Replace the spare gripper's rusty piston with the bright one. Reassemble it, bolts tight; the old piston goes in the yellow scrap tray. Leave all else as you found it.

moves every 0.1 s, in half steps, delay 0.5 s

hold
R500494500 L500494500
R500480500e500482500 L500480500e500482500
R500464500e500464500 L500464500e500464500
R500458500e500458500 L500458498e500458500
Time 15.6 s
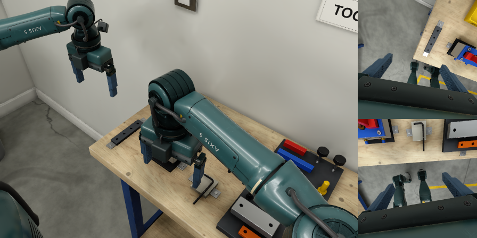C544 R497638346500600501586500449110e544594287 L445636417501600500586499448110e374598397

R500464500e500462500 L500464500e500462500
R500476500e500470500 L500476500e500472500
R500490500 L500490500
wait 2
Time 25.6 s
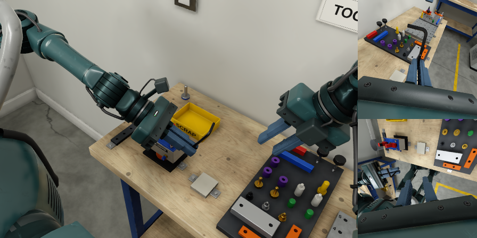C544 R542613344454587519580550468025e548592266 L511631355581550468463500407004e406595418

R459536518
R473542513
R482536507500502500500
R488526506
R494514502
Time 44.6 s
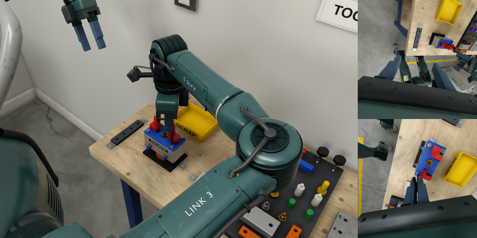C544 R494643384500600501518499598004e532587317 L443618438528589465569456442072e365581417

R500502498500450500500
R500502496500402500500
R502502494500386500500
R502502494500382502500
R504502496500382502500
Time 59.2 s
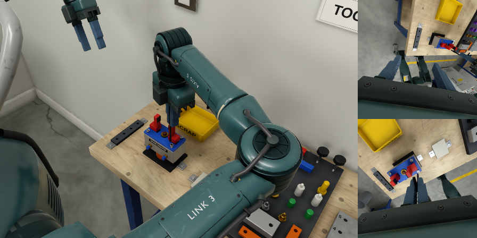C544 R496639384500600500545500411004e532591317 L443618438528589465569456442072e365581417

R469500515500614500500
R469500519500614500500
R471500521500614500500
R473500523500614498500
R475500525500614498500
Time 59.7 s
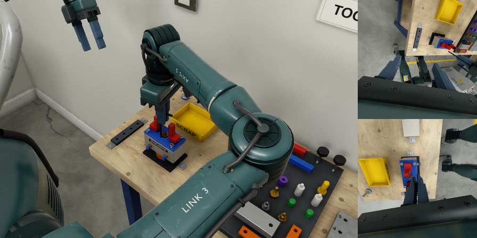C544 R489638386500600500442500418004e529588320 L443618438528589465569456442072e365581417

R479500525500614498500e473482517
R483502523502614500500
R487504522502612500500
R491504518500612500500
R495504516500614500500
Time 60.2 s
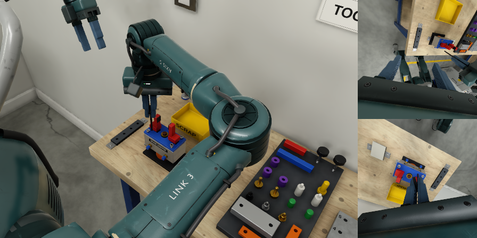C544 R481638391500600500401500513004e523585326 L443618438528589465569456442072e365581417

R498504512500614500500
R500504508500606500500
R500502504500566500500
hold
hold
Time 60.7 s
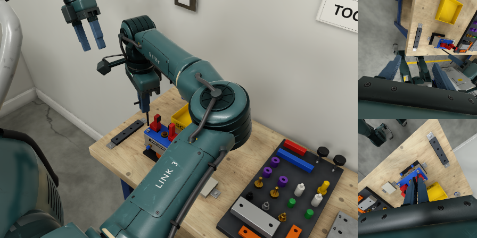C544 R478639397500600500465500594004e516582331 L443618438528589465569456442072e365581417

hold
R500512496500490498500
R498524494500482498500
R498526496500488500500
R500518500
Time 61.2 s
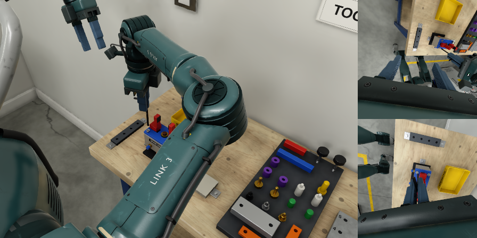C544 R477640398500600500526500596004e514580332 L443618438528589465569456442072e365581417

R500510500
hold
hold
R500502498498452500500
R502502494498402500500
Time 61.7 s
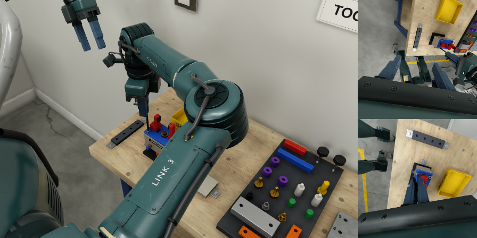C544 R477644397500600500518500598004e515582332 L443618438528589465569456442072e365581417

R502502494500386500500
R504502494500386500500
R506502496500386500500
R506502496500386500500
R506504498500386500500
R506504498500384500500
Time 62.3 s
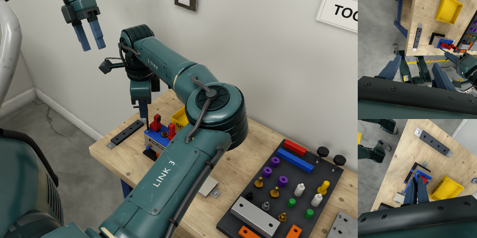C544 R477645397500600500493500600004e516584332 L443618438528589465569456442072e365581417

R506504500500384502500
R506504502500386502500
R506504504500386502500
R504504504500386502500
R504504504500386500500
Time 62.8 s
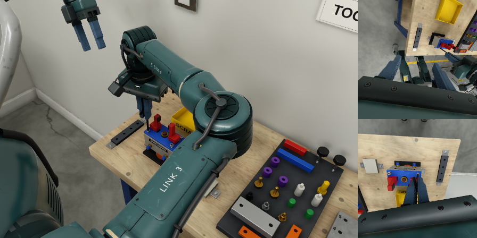C544 R478644396500600500408500540004e518587331 L443618438528589465569456442072e365581417

R502504506500384502500
R500504506500384502500
R500504506500386502500
R498504506498386500500
R496504506498386500500e492502506
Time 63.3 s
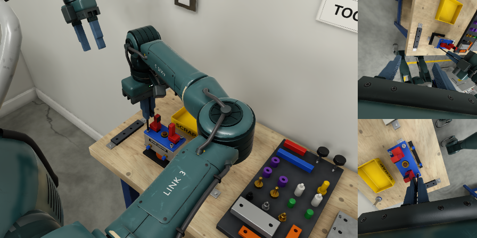C544 R480644396500600500422500437004e519590331 L443618438528589465569456442072e365581417

R494504504498386502500
R494504504498384502500
R494504502498384502500
R492504500498386502500
R492504498498386500500
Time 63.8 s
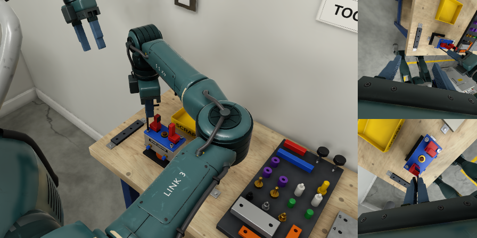C544 R481644398500600500530500405004e518592332 L443618438528589465569456442072e365581417

R492502498498394500500
R496496498498442500500
R500490498498498500500
R504488498500554500500
R506494500500594500500
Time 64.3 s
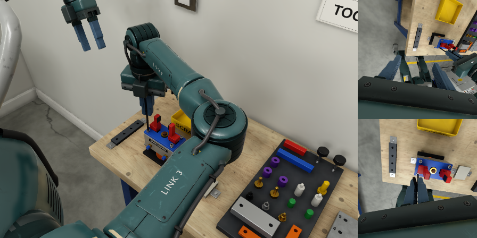C544 R479644399500600500596500472004e516593333 L443618438528589465569456442072e365581417

R506498500500610500500
R504500498500614500500
R504500496500614500500
R506500496500614500500
R504500496500614498500
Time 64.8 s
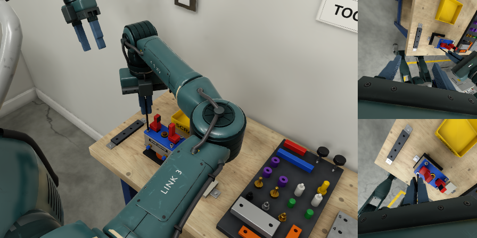C544 R479643399500600500599500512004e516593333 L443618438528589465569456442072e365581417

R502500494500614498500e504486494
R500500492500614500500
R500500494500614500500
R498500494500614500500
R496500494500614498500
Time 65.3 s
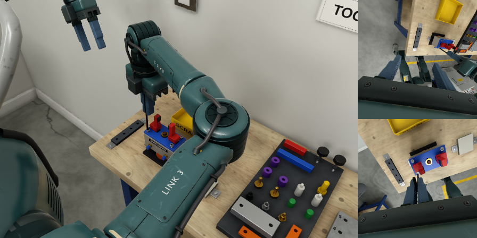C544 R480643398499600499566500425004e517592332 L443618438528589465569456442072e365581417

R496500496500614498500
R494500498500614500500
R494500498500614500500
R494500498500614498500
R494500500500614498500
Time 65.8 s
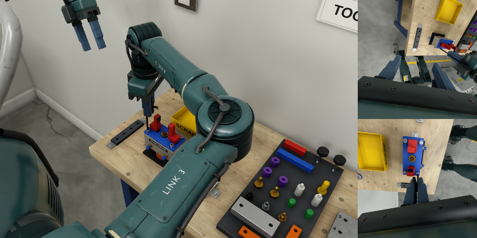C544 R480643397499600500464500407004e519589331 L443618438528589465569456442072e365581417

R494500502500614500500
R494500504500616500500
R494500504500614498500
R496500506500614498500
R498500506500614500500
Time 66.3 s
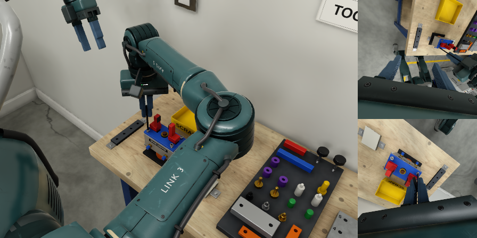C544 R479643396500600500400500499004e518586330 L443618438528589465569456442072e365581417

R500498506502614500500
R500500506500606500500
R500508504500566500500
R500512502
R500508498500504500500
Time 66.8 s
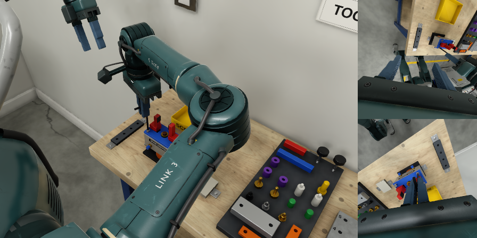C544 R477643396501600500453500589004e516583331 L443618438528589465569456442072e365581417

R500504500
hold
hold
R500502496500450500500
R500502494500400500500
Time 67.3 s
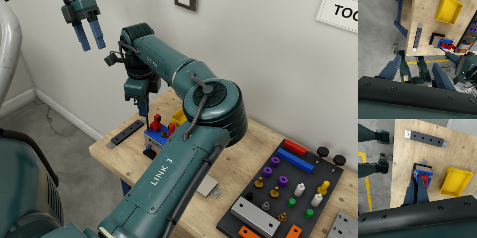C544 R477644398500600500524500597004e514582332 L443618438528589465569456442072e365581417

R502502494500386500500
R504502494500386500500
R504502494500384500500
R506504496500384500500e506506498
R506504498500384500500
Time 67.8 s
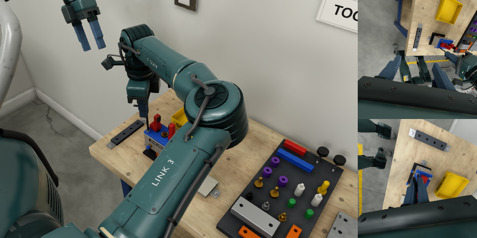C544 R477644397500600500510500600004e515582332 L443618438528589465569456442072e365581417

R508504498500384500500
R508504500500384500500
R506504502500384500500
R506504504500384500500
R506504504498384502500
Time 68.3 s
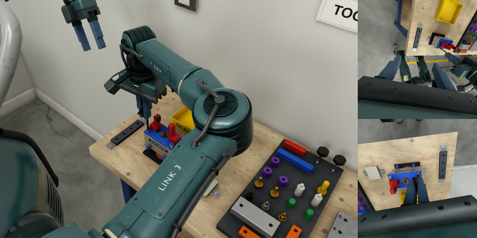C544 R478644396500600501410500544004e517585331 L443618438528589465569456442072e365581417

R504504506500384502500
R502504506500384500500
R502504506500384500500
R500504506500384502500
R498504506498384502500
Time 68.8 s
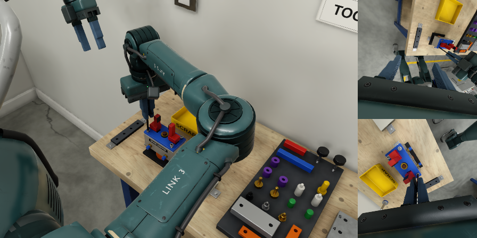C544 R480644396500600500420500440004e519588330 L443618438528589465569456442072e365581417

R496504506498384500500
R496504504498384500500
R494504504498384502500
R494504502498384502500
R494504500498384502500
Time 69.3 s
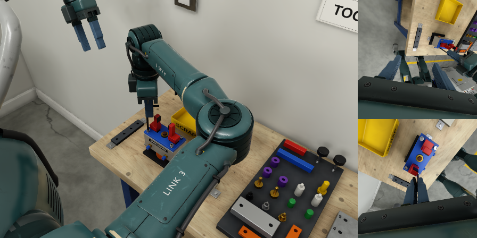C544 R481644398500600500518501402004e518591331 L443618438528589465569456442072e365581417

R492504500498384500500
R494502498498394500500
R496496498498440500500
R500490498498498500500
R504488498500554500500
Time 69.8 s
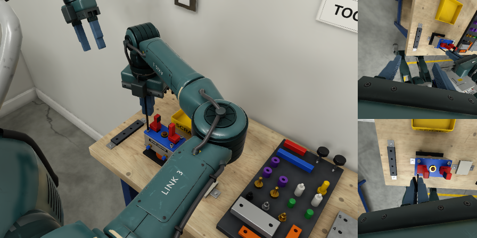C544 R479644399500600500596500472004e517593333 L443618438528589465569456442072e365581417

R506494498500594500500
R506498500500612500500e502488496
R506500500500614500500
R506500498500614500500
R504500494500614500500
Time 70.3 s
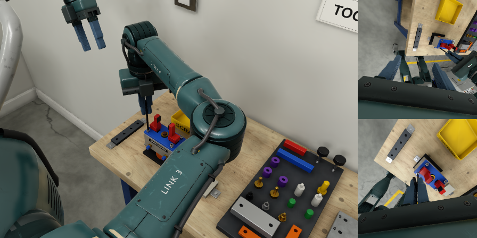C544 R478643399500600500598500521004e516593333 L443618438528589465569456442072e365581417

R502500494500614498500
R502500494500614498500
R500500494500614500500
R500500494500614500500
R498500494500614500500
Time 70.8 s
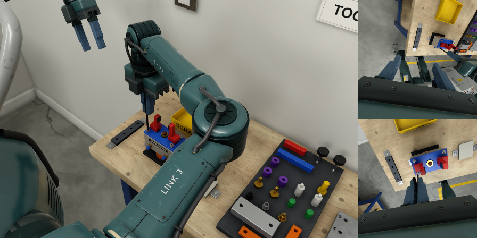C544 R480643398499600500566500425004e517591332 L443618438528589465569456442072e365581417

R496500494500614500500
R496500496500614498500
R496500498500614498500
R494500498500614500500
R494500498500614500500
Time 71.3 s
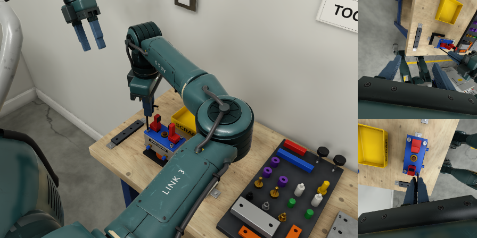C544 R480643397499600500464500407004e518589331 L443618438528589465569456442072e365581417

R494500500500614500500
R492500502500614498500
R494500504500614498500e490480502
R494500504500614500500
R496500504500616500500
